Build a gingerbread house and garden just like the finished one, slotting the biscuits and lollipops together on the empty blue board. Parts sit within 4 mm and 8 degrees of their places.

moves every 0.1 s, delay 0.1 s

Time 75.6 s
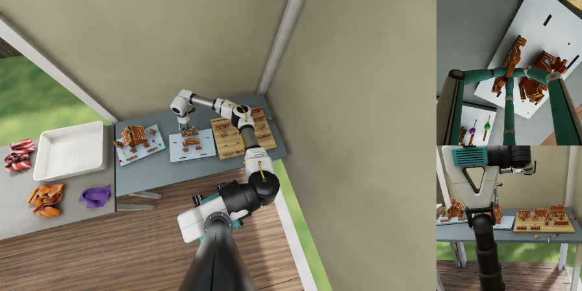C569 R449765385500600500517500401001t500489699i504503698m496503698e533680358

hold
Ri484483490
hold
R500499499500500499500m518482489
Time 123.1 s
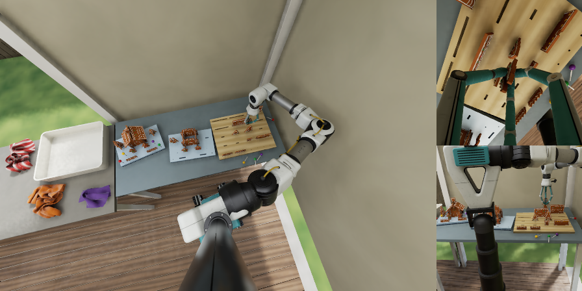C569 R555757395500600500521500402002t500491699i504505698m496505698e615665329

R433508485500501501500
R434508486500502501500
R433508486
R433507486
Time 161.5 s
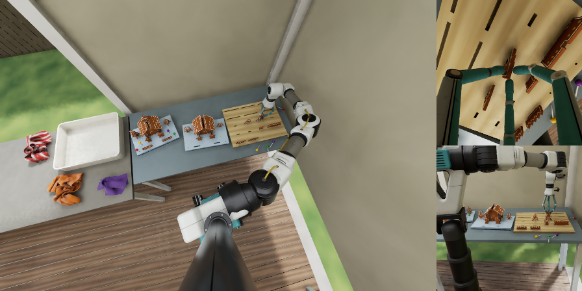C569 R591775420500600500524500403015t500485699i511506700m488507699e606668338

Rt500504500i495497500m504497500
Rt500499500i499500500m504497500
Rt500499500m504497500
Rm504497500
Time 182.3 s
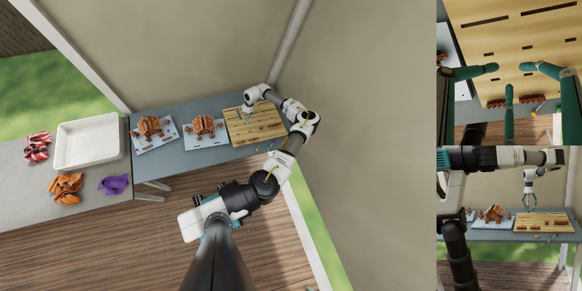C569 R559770406500600498586500449041t500473699i523513699m477513699e606664338

R565504499501526499500
R564503499501526499500
R564503499500527500500
R564503499500526500500
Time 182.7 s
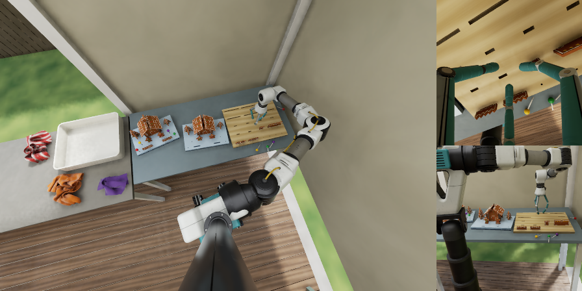C569 R578772406500600499569499428041t500473699i523513699m477513699e612664333

R565503499501526499500
R565503499501526499500
R563504499501526499500
R554508499501522499500
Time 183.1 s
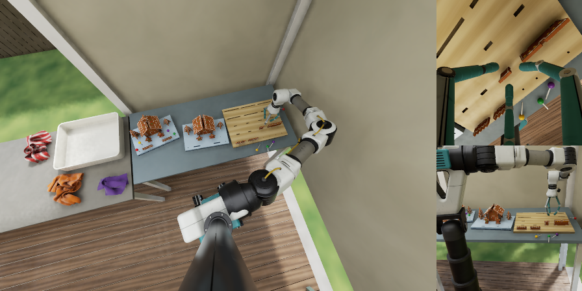C569 R600773407500600499544499410041t500473699i523513699m477513699e617663327

R543513499501518499500
R527517498500511499500
R513516498
R504511498
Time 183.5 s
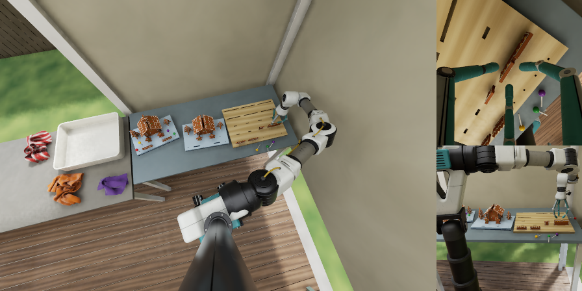C569 R614778407500600500525500403041t500473699i523513699m477513699e617665325

hold
R499500498
hold
hold
hold
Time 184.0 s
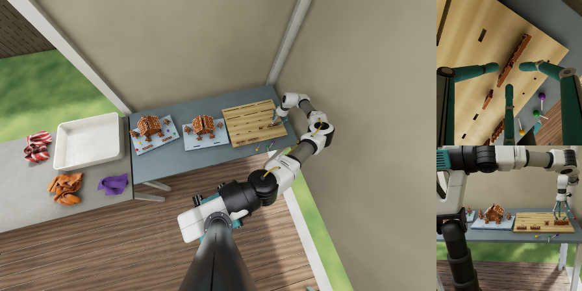C569 R615781407501600499525499403041t500473699i523513699m477513699e617666326

hold
R497497499
hold
hold
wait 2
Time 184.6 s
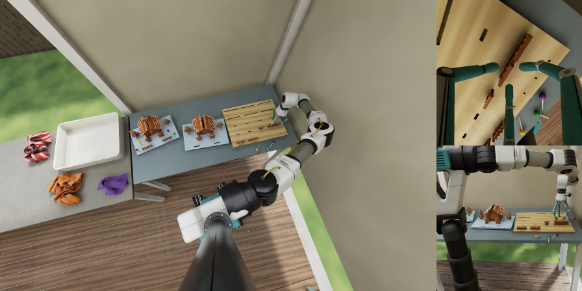C569 R614781407501600500525499403041t500473699i523513699m477513699e617666326

R500504496501501501500t500504500i496498500m504498500
R501509495
R501514494t500504500m504497500
R500514496t500504500i497498500m504497500
R499510498t500504500i497498500m504498500
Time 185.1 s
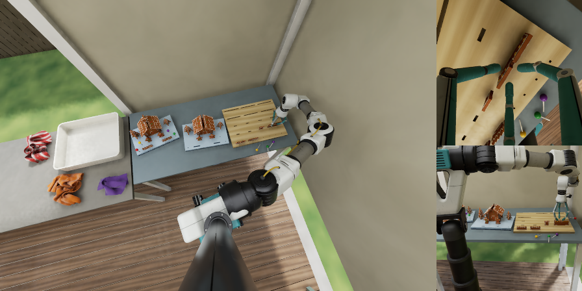C569 R614783406500600500524500403032t500477699i519511699m481511699e617667326

R499505499t500504500i497498500m504498500
R499500499t500504500i497498500m504498500
Rt500504500i497498500m504498500
Rt500504500i497498500m504498500
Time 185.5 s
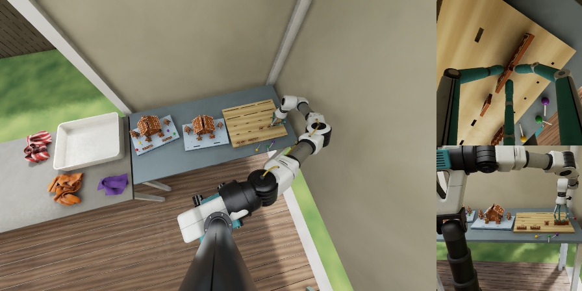C569 R614787406500600500524500403021t500483699i515509699m486508699e616669327

Rt500504500i497498500m504498500
Rt500504500i497498500m504497500
Rt500504500i497498500m504497500
Rt500499500i496498500m500499500
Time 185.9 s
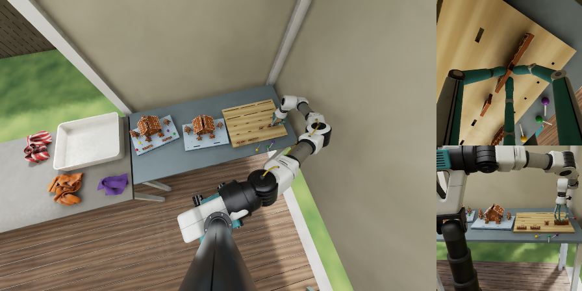C569 R614786406500600500524500403011t500488699i511506699m491506700e616669327

Rt500499500
Ri496498500m499500499
R499497498i496498500
R499492498i496497500
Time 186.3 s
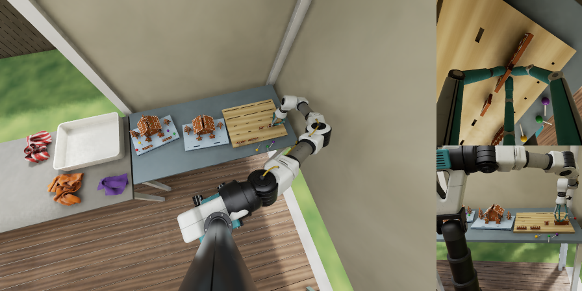C569 R614786406500600500524500403010t500487700i508505699m491505700e616669327

R499486498i496497500
R498478498t500504499i496497498m503498499
R496472498500499500500t500512496i487492494m513493495
R485465497500496500500t500519492i479487488m521488490
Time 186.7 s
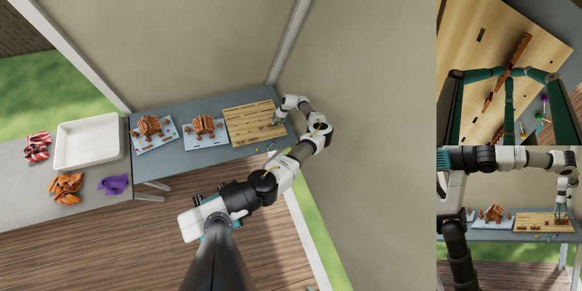C569 R614783406500600500524500403007t500486700i505504700m491505699e617667326

R473461496500492500500t500520492i477484487m522487489
R456464495500486500500i477484487m522487489
R444471494500482500500e499491503
R435478494499480500500e493494510
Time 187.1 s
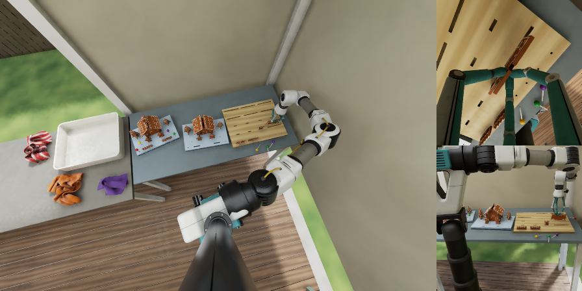C569 R607772406500600501532501405002t500490698i503504699m495504697e619662323

R432481493499479500500i478484488
R431483493499479500500
R432483492500479500500
R432483493500479500500
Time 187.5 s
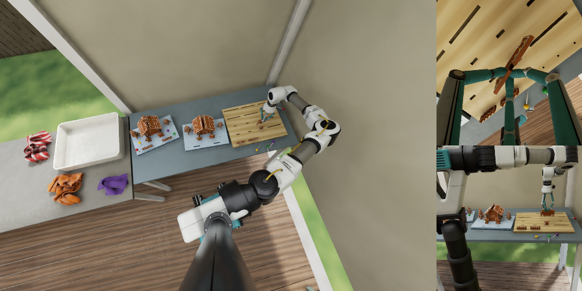C569 R585765404500600500553500415002t500490698i503504699m495504697e618660326

R432482493500479500500
R431482493500479500500
R432482493500479500500
R432483493500479500500
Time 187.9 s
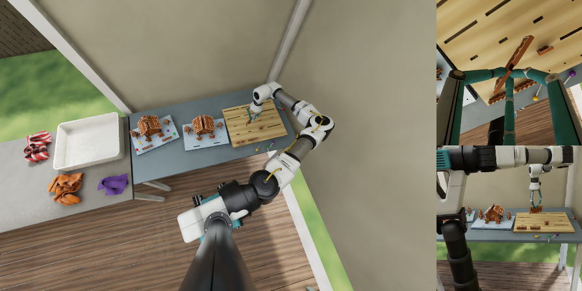C569 R562760402500600500573500431002t500490698i503504699m495504697e612661332

R432483493500479500500e471499526
R432483493500479500500
R431482493500479501500
R432483493500479501500
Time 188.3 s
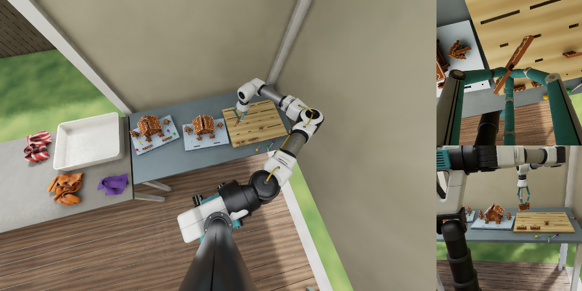C569 R540755401500600501587500451002t500490698i503504699m495504697e603661341

R432483493500479500500
R432483493500479500500i478483487
R432482493500479500500
R432482493500479500500e452497523
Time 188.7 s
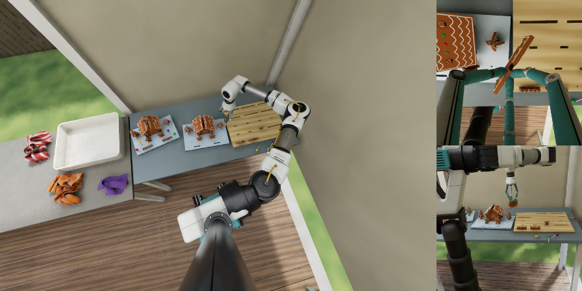C569 R514749399500600500597500477002t500490698i503504699m495504697e586661352

R432483493500479500500e450496521
R432483493500479500500e448495519
R434485493500480500500e448496516
R443495494501482501500
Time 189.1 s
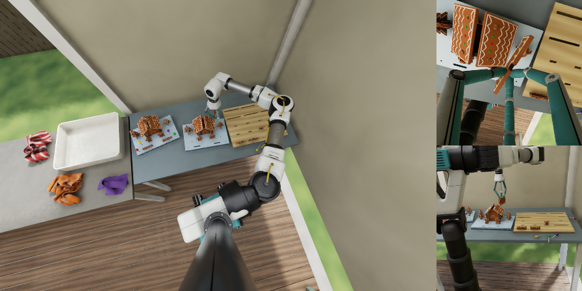C569 R494744397500600500600500499002t500490698i503504699m495504697e573660358

R454506495501486501500
R472515496501491501500
R487517497
R497512499
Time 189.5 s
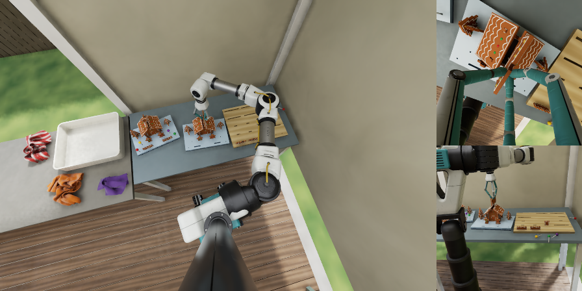C569 R478745396500600500599500517002t500490698i503504699m495504697e560660361

R500506498500500500500
hold
R499499498
hold
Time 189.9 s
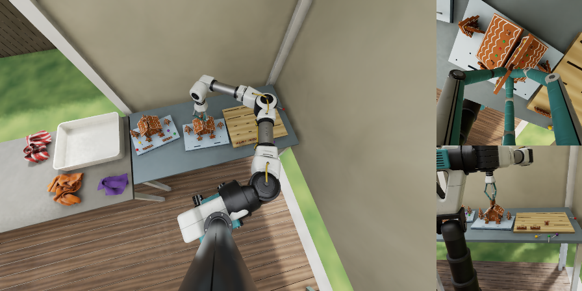C569 R477748396500600500598500518002t500490698i503504699m495504697e559662361

hold
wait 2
R501499499
hold
Ri479482487
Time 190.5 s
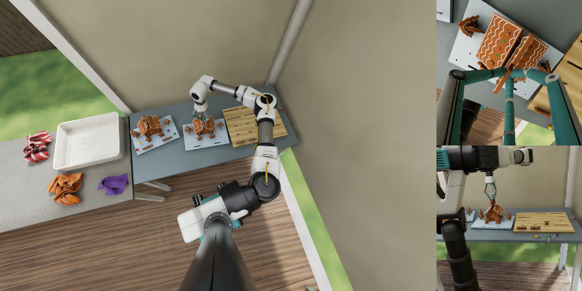C569 R477748396500600500598500518002t500490698i503504699m495504697e559662361

hold
hold
R499499498502499500500
R500500497505498501500
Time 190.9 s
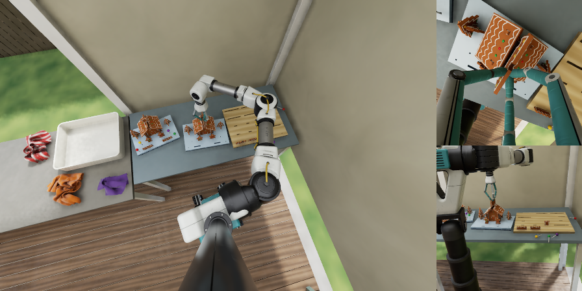C569 R478748396500600500598500518001t500489698i503504699m495504697e559662361

R500500497507497503500
R501501497508497503500
R500503498
R500507498503499501500
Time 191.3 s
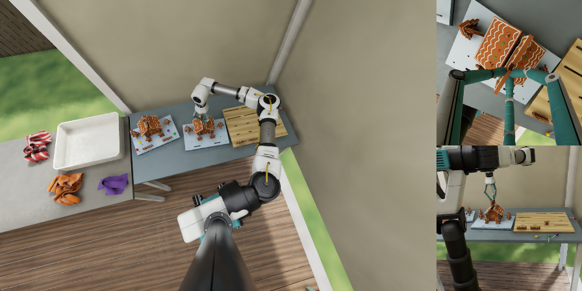C569 R478749396497600508598501521001t500489698i503504699m495504697e562662361

R498511498
R499515499
R500515499
R500514498
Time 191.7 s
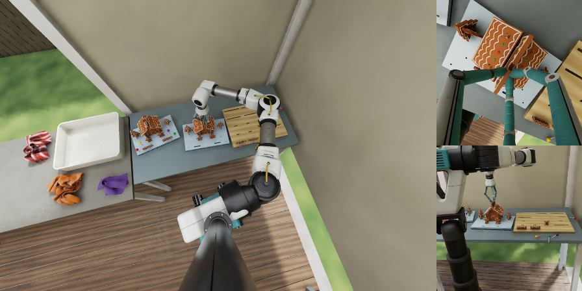C569 R478753396496600509598502521001t500489698i503504699m495504697e563663360

R499513498
R499512498501500500500
R499509499
hold
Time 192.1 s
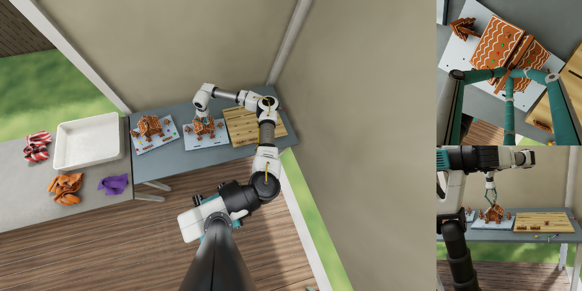C569 R477758396496599509598502522001t500489698i503504699m495504697e562665360

hold
R500499498
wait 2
R500498499t500509497i489491494m511493495
Rt500500501i500500501m500500501
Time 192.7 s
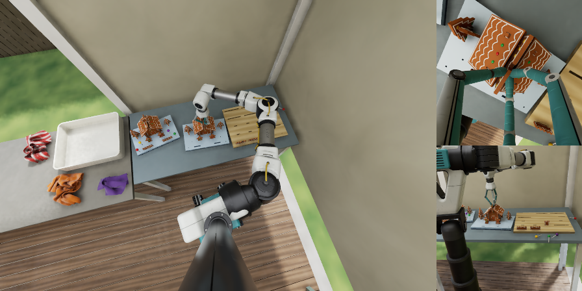C569 R478759396496599510598502521002t500489698i503504699m495504697e562666360

Rt500499500i501500500m499500500
R499498498t500499500i501501500m499501500
Rt500499499i501501499m499501499
R499497498t500498499i502501499m498501499
R500492498t500491500i513506500m491504501
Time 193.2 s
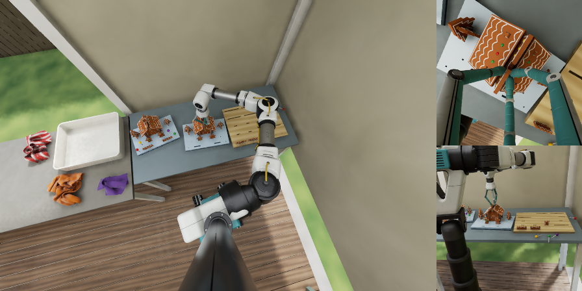C569 R478759396496599510598502521007t500486699i505505699m493505698e562666360

R501486497t500486501i518508501m486507502
R503478497500501500500m487507502
R508473497500503500500t500496500
R523479498499509501500
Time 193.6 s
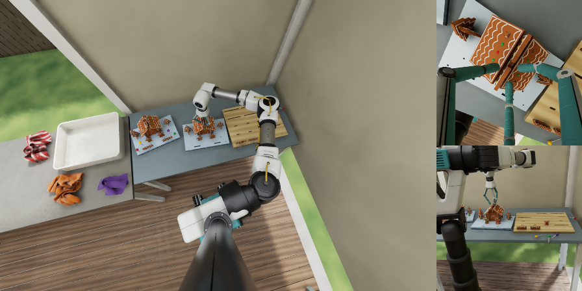C569 R478755396496599510598502521037t500473699i522513700m480512699e563664360

R540491499498515501500
R555504501497521501500
R561511502497523501500
R563514502498525501500e547503481
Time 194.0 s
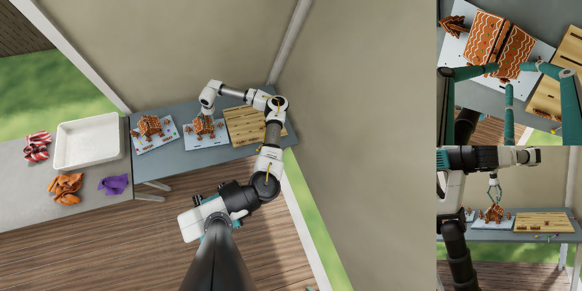C569 R489751396496600509600503507041t500473699i523514700m477513700e574662358

R563515502498525501500e546502479
R562514502498525501500e542500479
R563515501498524501500
R563515502498524501500
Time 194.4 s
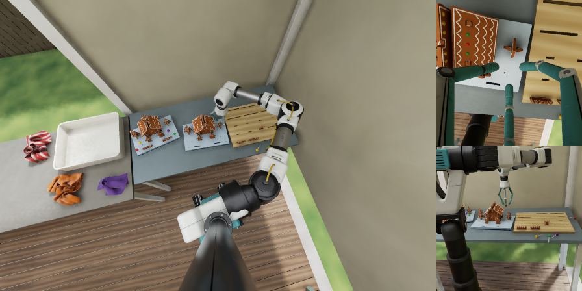C569 R510756397497600507597504478041t500473699i523514700m477513700e589663351

R563515502498524500500
R563514502498525500500
R562514502498525500500
R563514502498525500500
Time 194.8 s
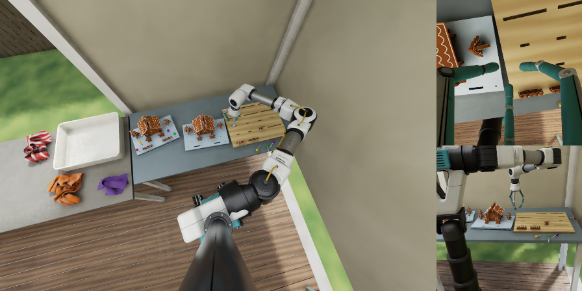C569 R534762398498600505585504448041t500473699i523514700m477513700e604664340

R563514502498524500500
R563514502498524500500
R563515502498525500500
R563515502499525500500
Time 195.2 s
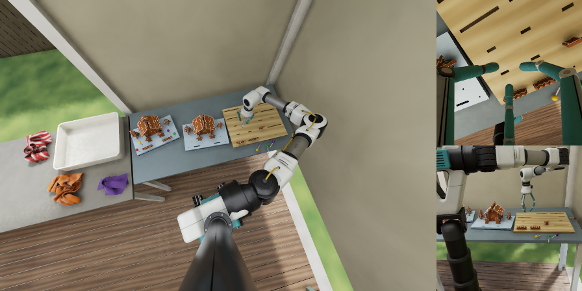C569 R553767399499600503569503428041t500473699i523514700m477513700e610664334

R563515502499525499500
R563514502499524499500
R561514502499524499500
R553518502499520499500
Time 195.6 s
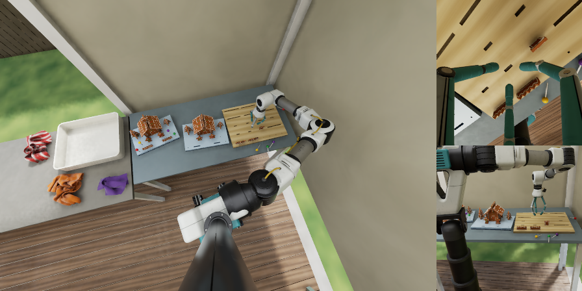C569 R574773400500600501545501411041t500473699i523514700m477513700e616663328

R541521501499516500500
R525522500499510500500e496506504
R513519499
R504511499501502499500
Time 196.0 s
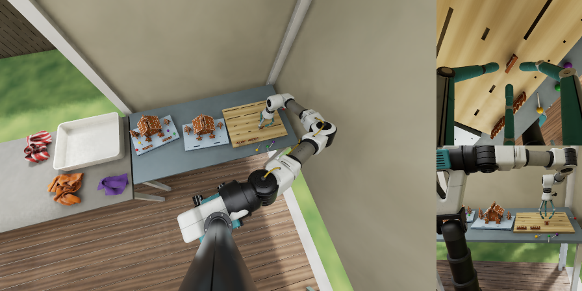C569 R590781401500600499525499403041t500473699i523514700m477513700e617665327

hold
hold
hold
hold
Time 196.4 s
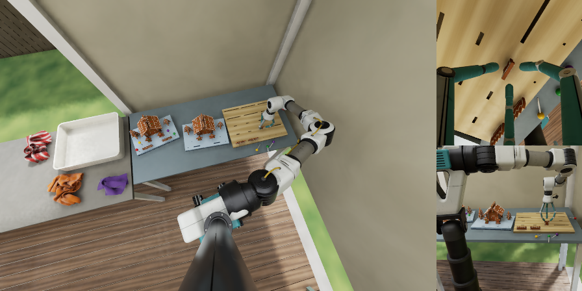C569 R591783401501600500524500403041t500473699i523514700m477513700e617665327

hold
R498498499
hold
R498498499
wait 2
R499503497t500504500i495497500m505497500
R500509496500500501500
R500514495t500504501i495497500m505497500
